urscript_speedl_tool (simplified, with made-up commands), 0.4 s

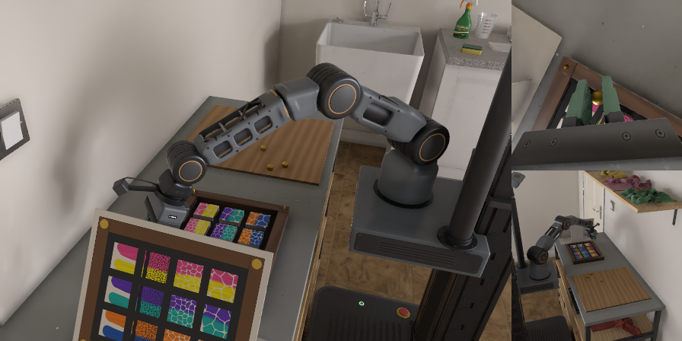R -199 648 737, -41 89 -18, -40 0 92, 17. Base. Camera 737, 2 54 84, 100 -4 0

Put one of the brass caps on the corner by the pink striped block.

speedl(in_tool([0.077, -0.105, 0.069, 0.03, 0.01, -0.07]), a=5)
rq_move(255)
set_base([0.000, 0.000, 0.000])
